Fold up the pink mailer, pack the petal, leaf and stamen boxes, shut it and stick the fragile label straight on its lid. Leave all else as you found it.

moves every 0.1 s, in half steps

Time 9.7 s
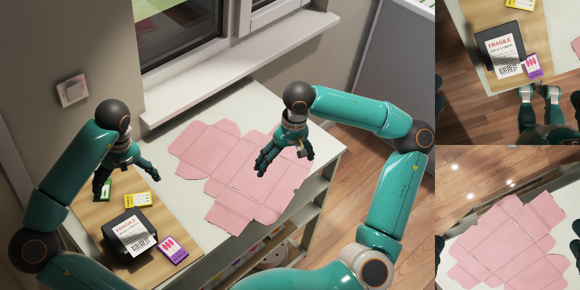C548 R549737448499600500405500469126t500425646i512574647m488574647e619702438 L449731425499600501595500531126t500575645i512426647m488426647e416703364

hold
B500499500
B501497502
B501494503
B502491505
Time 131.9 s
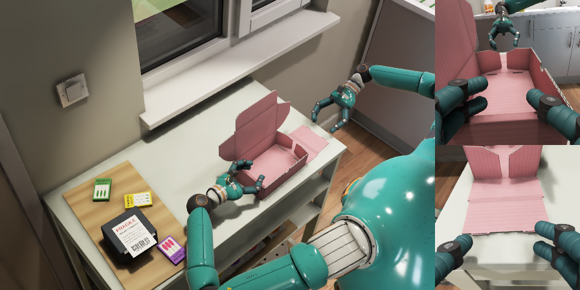C548 R601800548437550441432500573060t500456645i512534647m488533647e692751535 L534789481572517568566513426039t500528645i512472646m488472646e502776367

Rt500509500i500488500m500488500 L489518491
Rt500512500i500487500m500488500 L486518489
R499500502t500512500i500489500m500495500 L484518488t500502500
Rt500512500i500494500m500495500 L489518491
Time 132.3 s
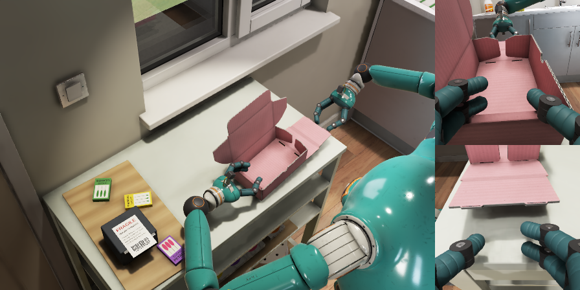C548 R601800548437550441432500573034t500470645i512520647m488522647e692751535 L532789479572517568566514426040t500529646i512472646m488472646e502776366

Rt500512500i500497500m500496500
Rt500504499i500495499m500495499
Rt500501500i500499500m500499500
Rt500503499i500497499m500498499
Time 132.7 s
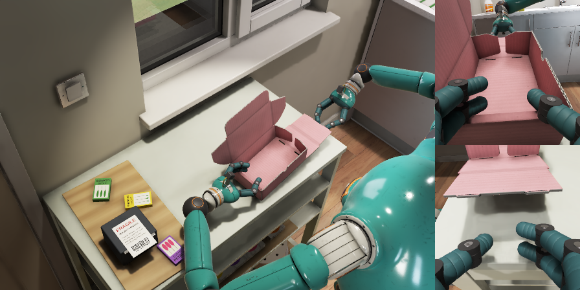C548 R601800548437550441432500573024t500476645i512517647m488518646e692751535 L531789479572517568566514426040t500529645i512472646m488472646e502775365

R487502491t500500501i500501500m500500501
R470502481t500504500
R461502472t500507498i500495498m500494498
R461502468t500501500i500501500m500500499
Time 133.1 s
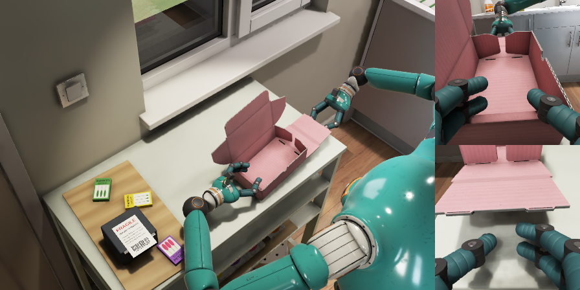C548 R595801543437550441432500573016t500482644i512515646m488515646e690752535 L531789479572517568566514426040t500529645i512472646m488472646e502775365

R462504466t500501501m500501500
R463502469t500499501e487504506 Lm500501501
R472502480e490500505 L503516502
R488500492 L507516507
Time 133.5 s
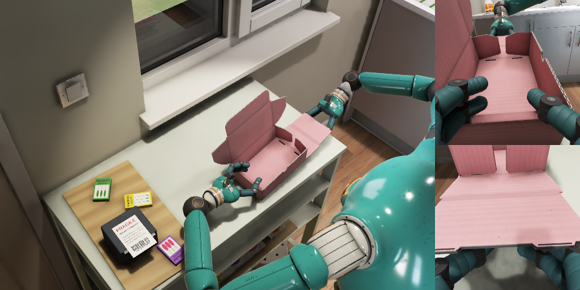C548 R589801537437550441432500573020t500481645i512518646m488517647e688753536 L532789479571517568566514426040t500529645i512472646m488472647e501776365

L511518509
R499500502499498502500 L512518510
R497498498507494507500 L509518508
R494494494517488514500
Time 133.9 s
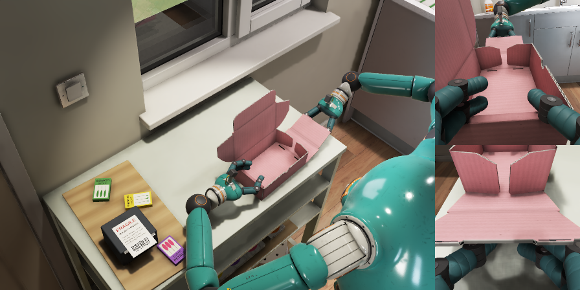C548 R588801537437550441430494571020t500481645i512518646m488518647e688754536 L533789481572517568566514426040t500530645i512472646m488472647e501776367

R495492492522482517500 Lm500501499
R494492491524480518500i500500501
R494492491523482520500 L502518501
R494492491523482520500
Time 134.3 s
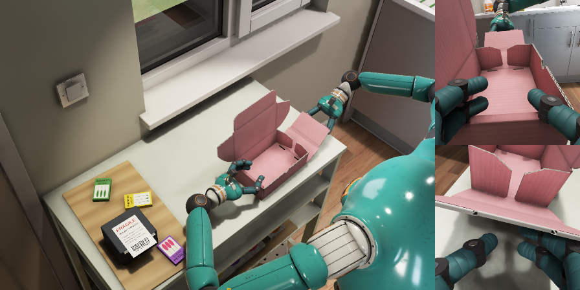C548 R588799535438552441423472557020t500481645i512519647m488518647e688754535 L534789481572517567566513426040t500529645i512472646m488473646e501776367

R492490490526482519500
R491490492524482518500i500499499
R491488492524482518500i500499499e499494502
R489486488524480518500e496494502
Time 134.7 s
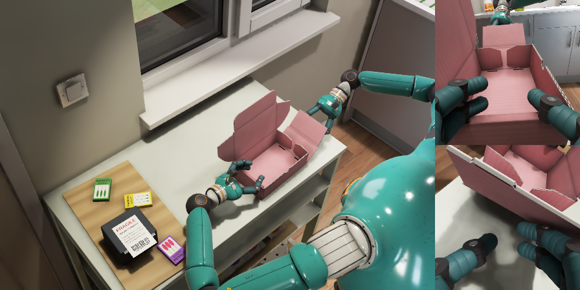C548 R586796533438554442421452539019t500481645i512517646m488518647e689754535 L534789481572517567566513426040t500529645i512472646m488472646e501776367

R487484487524480518500e496496502
R485484486524480518500
R484484488522480517500
R484482488522480517500
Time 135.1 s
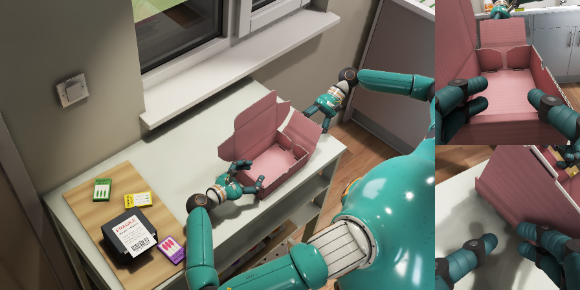C548 R583793529440556443425436517019t500481645i512517646m488518647e687754536 L534789481572517567566513426040t500529645i512472646m488472646e501776367

R484486488524482518500 Lt500500501
R483488486525482516500
R483490486524480515500 Lm500500501
R483490489524478515500i500501501
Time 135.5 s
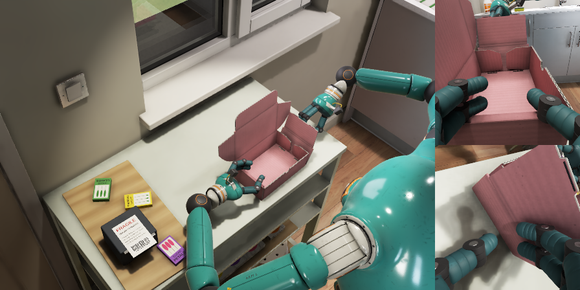C548 R580790526441559444433426493019t500481645i512517646m488518647e685754536 L534789481572517567566513426040t500529646i512472646m488472647e501776367

R483494489525478513500i500502501 Lt500501500
R483494486525480513500
R483494486525480513500
R481494488525478513500
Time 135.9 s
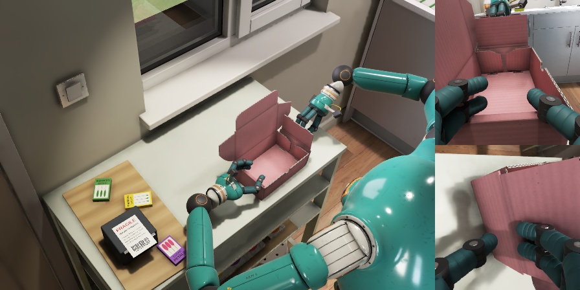C548 R576788524444563447444423468019t500481645i512517647m488518647e682755537 L534789482572517567566513426040t500529646i512472646m488471647e501776368

R480496487523480508500i500503501e480492509 Lm500501499
R479496484523486501500 Lt500501499
R479494482524490489500
R479494482523496479500
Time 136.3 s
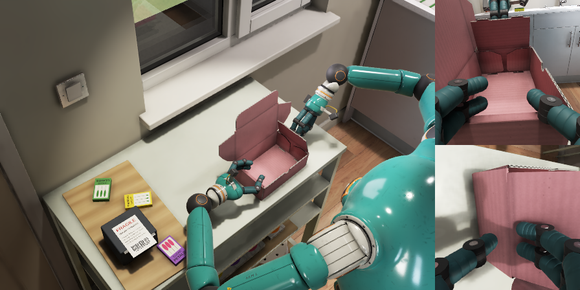C548 R572787520451574453447432449018t500481645i512516646m488516646e676752540 L534789482572517567566513426039t500529645i512472646m488472646e501776368

R484496485516500482500 Lm500501500
R491500492i500505501m500504501
R495504497501500498500i500507502m500506502 Lt500501501
Ri500508502 Lt500502501
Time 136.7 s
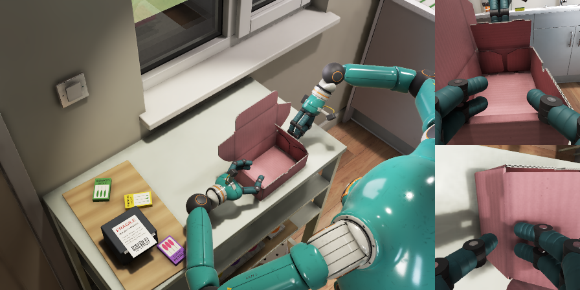C548 R571787519455579458443439445016t500481645i512515645m488514645e672749541 L534789481572518568566514426039t500529645i512472646m488472646e501776367

Ri500508502m500507502
Ri500509502m500508502
Ri500509503m500509503
R494504494500500496500i500509503m500509503
